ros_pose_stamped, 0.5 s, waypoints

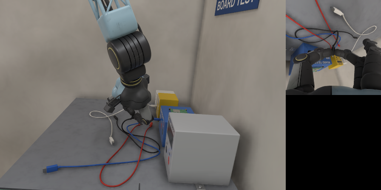R 786 -167 95, 38 43 -82, -28 90 34, 3, tips 0 -14 158, 30 95 176, 0 12 160, -30 107 171. Camera 413 -744 378, 55 79 -29, 83 -55 7
pose: {position: {x: 0.7859, y: -0.1673, z: 0.0951}, orientation: {x: -0.100, y: 0.949, z: 0.203, w: 0.221}}
gripper: {position: 0.0031}
thumb: {thumb_x: 0.0000, thumb_y: -0.0143, thumb_z: 0.1585}
index: {index_x: 0.0303, index_y: 0.0952, index_z: 0.1763}
middle: {middle_x: 0.0000, middle_y: 0.0121, middle_z: 0.1603}
ring: {ring_x: -0.0303, ring_y: 0.1072, ring_z: 0.1708}

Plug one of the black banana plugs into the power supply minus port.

pose: {position: {x: 0.7579, y: -0.2495, z: 0.0799}, orientation: {x: 0.186, y: 0.931, z: 0.213, w: 0.230}}
gripper: {position: 0.0000}
thumb: {thumb_x: 0.0000, thumb_y: -0.0023, thumb_z: 0.1504}
index: {index_x: 0.0303, index_y: 0.0948, index_z: 0.1765}
middle: {middle_x: 0.0000, middle_y: -0.0069, middle_z: 0.1483}
ring: {ring_x: -0.0303, ring_y: 0.1084, ring_z: 0.1704}
